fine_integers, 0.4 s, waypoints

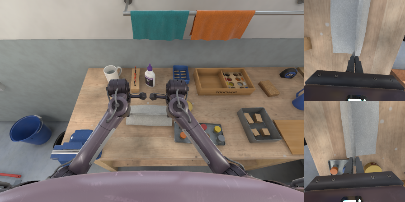R 454 -90 83, 3 1 -100, 100 0 3, 9. L 455 122 84, 2 0 -100, -100 0 -2, 2. Base. Head 0 56. Camera 126 0 689, 56 0 -83, 0 -100 0
45384,-9000,8307,22092,22098,404,850,45513,12186,8384,-22133,22088,-292,231,0,0,0,-6,9782

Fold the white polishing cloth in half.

49008,-9166,5636,22178,22186,32,83,49277,12216,5696,-22205,22177,2,77,6,-5,0,-9,9781
